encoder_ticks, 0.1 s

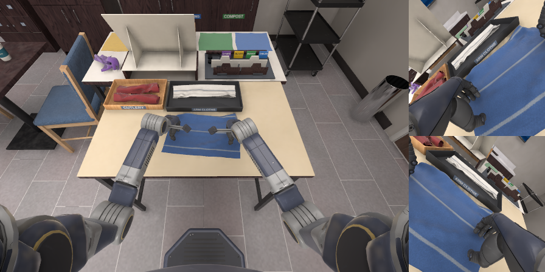R joints 23 22 -49 81 0 -63 30, 546 -115 34, -1 1 -100, 100 -1 -1, 38, tips 14 20 124, 21 73 125, 4 73 125, -13 74 122, -27 76 109. L joints 14 22 -30 76 7 -60 7, 568 133 34, -1 0 -100, -99 15 1, 38, tips 15 -21 124, 21 -73 125, 4 -73 125, -13 -74 121, -28 -76 110. Torso joints 708. Base. Head 0 56. Camera 105 0 707, 56 0 -83, 0 -100 0
2309,2303,1487,2967,2046,1330,2389,38,14,20,124,21,73,125,4,73,125,-13,74,122,-27,76,109,2212,2303,1708,2915,2127,1369,2126,38,15,-21,124,21,-73,125,4,-73,125,-13,-74,121,-28,-76,110,708,0,0,2048,2048,2686

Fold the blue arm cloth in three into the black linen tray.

2308,2295,1487,2945,2038,1357,2394,38,15,21,124,21,73,125,4,73,125,-13,74,122,-27,76,109,2211,2296,1708,2894,2124,1397,2125,38,15,-20,124,21,-73,125,4,-73,125,-13,-74,121,-28,-75,110,708,0,0,2048,2047,2686
